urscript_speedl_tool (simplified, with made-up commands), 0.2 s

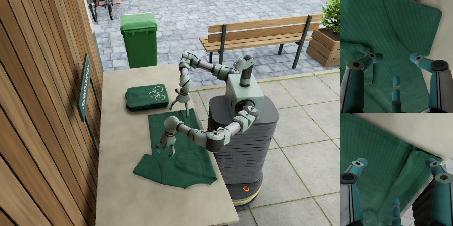R 39 1222 1451, -14 99 -1, 99 14 3, 139, tips 0 -78 147, 67 39 147, -67 39 147. L -73 1221 1047, -21 98 -5, -95 -21 -23, 68, tips 0 42 147, 36 -21 147, -36 -21 147. Base. Camera 2117, -2 65 76, 100 4 0

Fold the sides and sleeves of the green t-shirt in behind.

right: speedl(in_tool([-0.008, -0.001, 0.000, 0.00, 0.02, 0.00]), a=5)
right: rq_move(5)
right: set_thumb([0.000, 0.000, 0.000])
right: set_index([0.000, 0.000, 0.000])
right: set_middle([0.000, 0.000, 0.000])
left: speedl(in_tool([0.008, 0.002, 0.004, 0.00, -0.02, 0.00]), a=5)
left: rq_move(133)
left: set_thumb([0.000, 0.000, 0.000])
left: set_index([0.000, 0.000, 0.000])
left: set_middle([0.000, 0.000, 0.000])
set_base([-0.011, 0.168, -0.49])
